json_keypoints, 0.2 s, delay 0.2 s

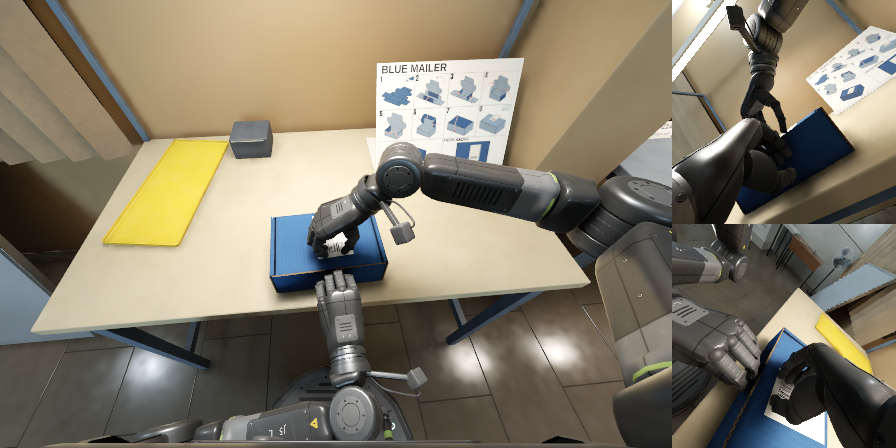R 382 3 877, 1 0 -100, -13 99 0, 25, tips 17 26 124, 21 67 125, 4 66 125, -13 68 121, -27 70 109. L 322 -16 828, 76 10 -64, -64 -9 -77, 14, tips 15 -32 125, 21 -61 125, 4 -61 126, -12 -61 122, -28 -64 109. Base. Head 0 49. Camera 104 -1 1336, 60 0 -80, 0 -100 0
{"right": {"points": [381.1, 2.4, 997.0, 384.9, -19.8, 876.9, 379.0, 25.3, 877.0], "thumb": [17.0, 26.3, 123.6], "index": [20.9, 67.1, 125.0], "middle": [4.0, 66.4, 124.8], "ring": [-12.9, 67.7, 121.5], "little": [-27.3, 69.7, 109.5]}, "left": {"points": [230.5, -28.9, 905.4, 310.7, -18.0, 815.1, 332.6, -15.0, 841.4], "thumb": [15.3, -31.9, 124.6], "index": [21.1, -61.4, 125.4], "middle": [4.0, -61.2, 125.5], "ring": [-12.0, -61.4, 121.8], "little": [-28.0, -63.8, 109.3]}, "base": [0.0, 0.0, 0.000], "head": [0.001, 0.851]}

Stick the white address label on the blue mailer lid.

{"right": {"points": [384.3, -8.8, 1021.6, 388.1, -35.9, 901.6, 381.0, 18.2, 901.6], "thumb": [15.2, 18.8, 124.3], "index": [20.9, 74.1, 125.0], "middle": [3.8, 74.3, 125.1], "ring": [-12.9, 75.7, 122.5], "little": [-27.3, 76.7, 109.4]}, "left": {"points": [231.8, -28.6, 905.7, 311.6, -17.8, 815.0, 334.2, -14.7, 842.2], "thumb": [15.2, -31.3, 124.6], "index": [21.1, -61.5, 125.4], "middle": [3.8, -63.4, 126.3], "ring": [-12.0, -61.5, 121.9]}}
